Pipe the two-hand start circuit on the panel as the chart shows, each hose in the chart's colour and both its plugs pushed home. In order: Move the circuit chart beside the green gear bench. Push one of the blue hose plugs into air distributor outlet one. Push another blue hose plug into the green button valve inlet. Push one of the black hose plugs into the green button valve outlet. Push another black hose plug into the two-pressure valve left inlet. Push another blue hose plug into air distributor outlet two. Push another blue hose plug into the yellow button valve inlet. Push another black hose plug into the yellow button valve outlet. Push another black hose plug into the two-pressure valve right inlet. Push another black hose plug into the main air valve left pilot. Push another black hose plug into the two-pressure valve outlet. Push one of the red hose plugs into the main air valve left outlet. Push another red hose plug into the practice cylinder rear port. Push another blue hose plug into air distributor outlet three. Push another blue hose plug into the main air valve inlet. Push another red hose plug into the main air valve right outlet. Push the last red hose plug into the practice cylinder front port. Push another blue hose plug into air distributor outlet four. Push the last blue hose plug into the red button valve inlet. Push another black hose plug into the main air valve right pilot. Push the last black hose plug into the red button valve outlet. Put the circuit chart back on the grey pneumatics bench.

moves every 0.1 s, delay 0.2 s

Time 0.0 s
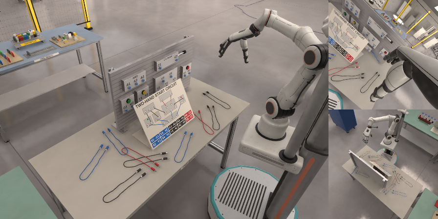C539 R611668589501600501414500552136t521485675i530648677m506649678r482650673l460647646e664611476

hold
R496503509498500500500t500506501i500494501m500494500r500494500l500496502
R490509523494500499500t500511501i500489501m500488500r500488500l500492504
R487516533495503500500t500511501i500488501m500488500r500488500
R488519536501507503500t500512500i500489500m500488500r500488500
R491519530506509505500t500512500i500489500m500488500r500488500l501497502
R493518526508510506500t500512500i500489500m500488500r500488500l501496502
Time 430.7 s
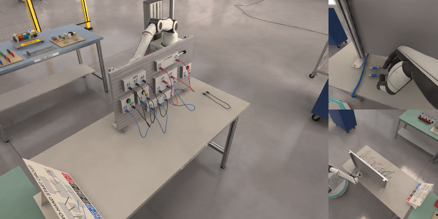C539 R498764647539584539570500429010t525544655i525590657m509562605r486557594l470555585e483667728

R513514515
R508512510
R503512504
R501510501
R500507500
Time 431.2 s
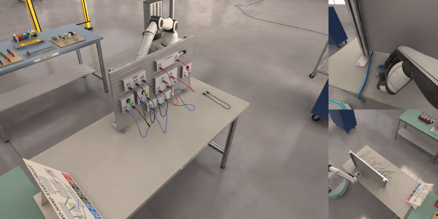C539 R504772654539584538570500428010t525544655i525590657m509562605r486557594l470555585e485663729

R500503500
R500502501
hold
hold
hold
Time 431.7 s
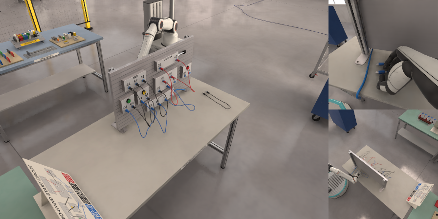C539 R504775654539584538570500428010t525544655i525590657m509562605r486557594l470555585e485665729

Rt500504500i501495500
hold
Rt500504500i501495500
Rt499503500i500495500
Ri500495500
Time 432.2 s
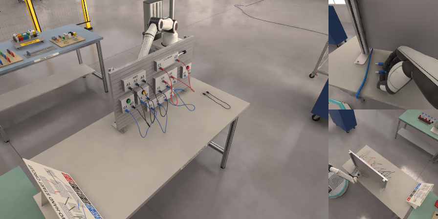C539 R504776654539584538570500428006t525547655i525586657m509562605r486557594l470555585e485665729

Rt499503500i500495500
Rt500503500i501495500
Rt500499500i500499500
Rt501504498i501495498m500500499r500500498l500500499
Rt501508496i501491495m500500496r500500496l501500496
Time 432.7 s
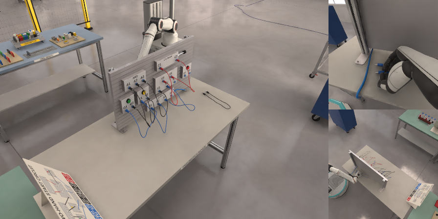C539 R504775654539584538570500428000t524550655i526581657m509562605r486557594l470555585e485665729

Rt501512495i502489494m500500495r500500496
Rt500507497i501493497m500500495r500500496l501501496
R500497501t500505498i501496498m500500495r500500496l501501496
R500493501m500500496r500500496
R501487501m500500496r500501496l500501497
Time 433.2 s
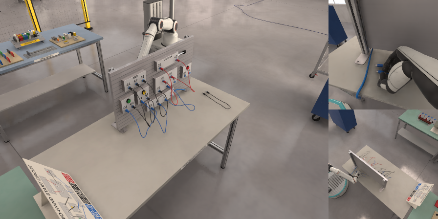C539 R504775654539584538570500428000t525551655i526578656m509562599r486557589l470556580e485665729

R501481501m500500496r500501496l500501497
R500482501
R500490501m500500496r499501496l500501497
hold
Rm500501497r499501497l500501498
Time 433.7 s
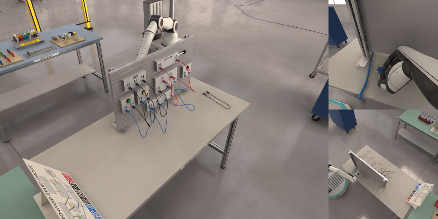C539 R504769654539584538570500428000t525551655i526578656m509562593r487558584l470557575e485660730

hold
R500493504502501501500m500502498r500502499l500501499
R499482511506502503500
R499469519510503506500i501495498r500502499
R499461523512503508500r499502499
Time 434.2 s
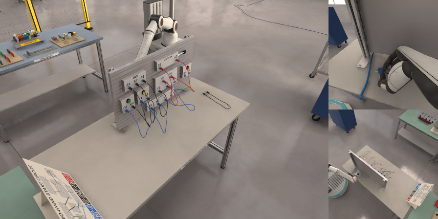C539 R504767655539583540569503428000t525551655i526578656m509564589r486559580l469559573e486657732

R500456526513504510500t501507497i501494497
R501456527514505510500t501508497i501493497
R503455526514505510500t501509496i501492496
R506454525514505509500t501510495i502491495
R509453523513505509500t501511495i502490495
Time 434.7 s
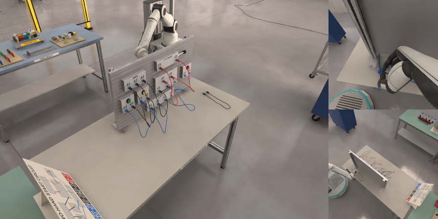C539 R504745669530578555559530425000t525551655i526578657m509564589r485561580l469559572e493637743

R512453521513505508500
R514453519512505507500
R516452518512506506500
R517452517512506506500
R518453516512506505500
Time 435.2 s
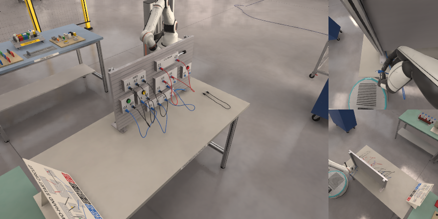C539 R509720680527569567544554428000t525552655i527578657m509564589r485561580l469559572e501624755

R519454515512506504500
R519454515511507503500
R518454516511508503500
R518453517511508503500
R520453517510509504500
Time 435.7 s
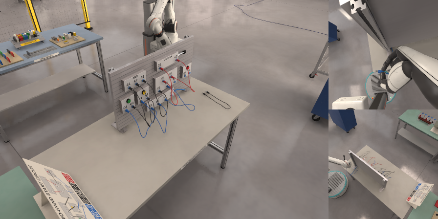C539 R519695689532558575529570435000t525552655i527578657m509564589r485561580l469559572e507618764

R521455517509510504500
R523455518508510504500
R524456519507509504500
R526457519505509504500
R528457519504509504500
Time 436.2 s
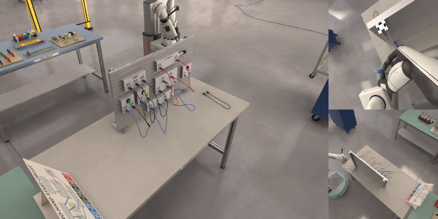C539 R529672698541549577512580442000t525552655i527578657m509564589r485561580l469559572e510614772

R529459520503509504500
R531460520502508504500
R530462520501508503500
R529463520501508502500
R526467520501507501500
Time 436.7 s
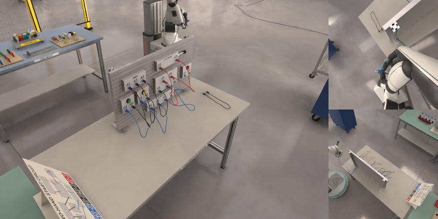C539 R546648708551550570494583445000t525552655i527578657m509564589r485561580l469559572e515609787

R522471518501506500500
R518476515501505500500
R514481512501504500500
R510487509
R504494504501501499500
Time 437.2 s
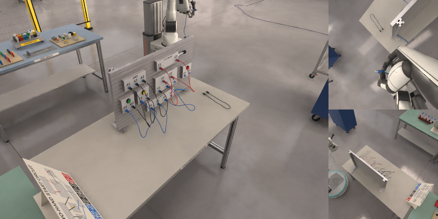C539 R559633717559551563485584447000t525552655i527578657m509564589r485561580l469559572e516607796

Rt501509496i501491495
Rt500506497i500494497
Rt500505498i500495498
R500499501
hold
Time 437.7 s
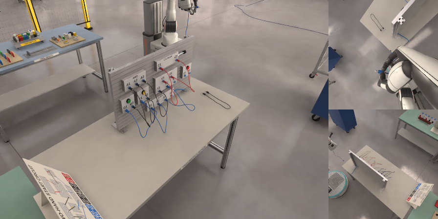C539 R561631719560550563484584448000t525551655i526578657m509564589r485561580l469559572e516607796

Ri501495497
hold
hold
hold
hold
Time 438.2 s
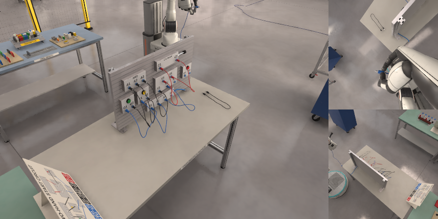C539 R561630719560550563484584448000t524551655i526578657m509564589r485561580l469559572e516607796

hold
hold
hold
hold
hold
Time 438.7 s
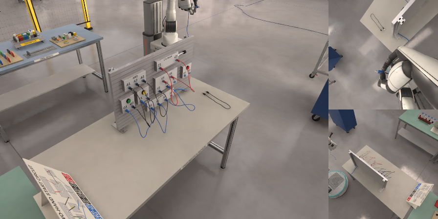C539 R561630719560550563484584448000t524551655i526578657m509564589r485561580l469559572e516607796

hold
hold
hold
hold
hold
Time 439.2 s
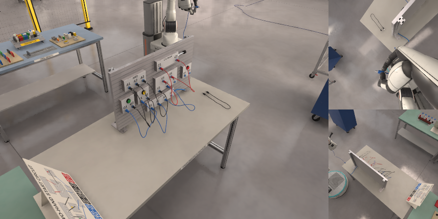C539 R561630719560550563484584448000t524551655i526578657m509564589r485561580l469559572e516607796

hold
hold
hold
hold
hold
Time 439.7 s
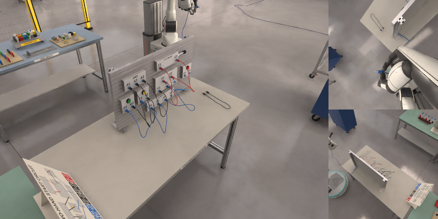C539 R561630719560550563484584448000t524551655i526578657m509564589r485561580l469559572e516607796

hold
hold
B502505496
B506515488
B511525480
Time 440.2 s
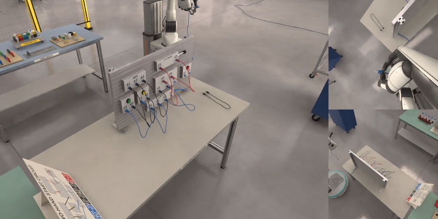C539 R561630719560549563484584448000t524551655i526578657m509564589r485561580l469559572e517607796

B516535473
B520543466
B523549460
B525554456
B527558453
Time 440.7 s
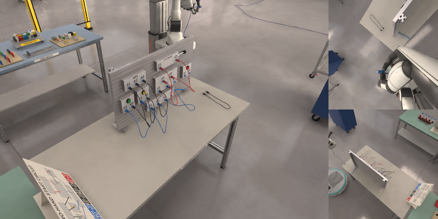C539 R569630721566549556479584450000t524551655i526578657m509564589r485561580l469559572e535607803

B528559452
B528559452
B527557454
Rt500506497i501494497 B526554455
B522547461
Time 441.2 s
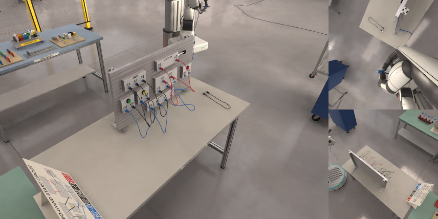C539 R584630723575550544471584455000t524551655i526578657m509564589r485561580l469559572e565607809

Ri501495497 B518540467
B514532474
B510523481
Rt501505498i501495498 B506512490
B502505497
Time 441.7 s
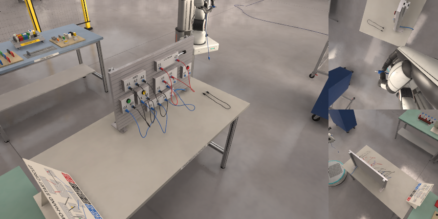C539 R594630722580550534465584459000t524551655i526578657m509564589r485561580l469559572e584607811

B501503498
B502506495
B504510492
B506514490
B507518487
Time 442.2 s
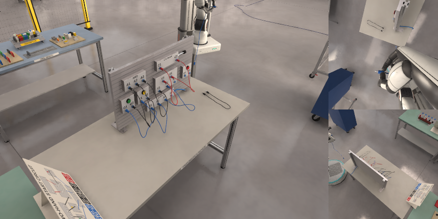C539 R595630722581549532465584459000t524551655i526578657m509564589r485561580l469559572e587607811

B508522484
B509525482
B511528479
B513531477
B514534474
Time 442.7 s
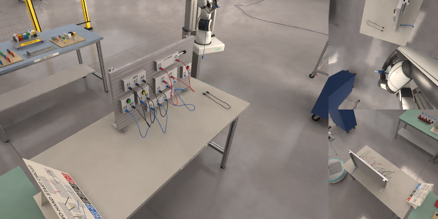C539 R600630722582549528463584461000t524551655i526578657m509564589r485561580l469559572e596607811

B515537472
B516540470
B517543467
Rt500506497i501494497 B518545466
Rt500507497i501493497 B520549463
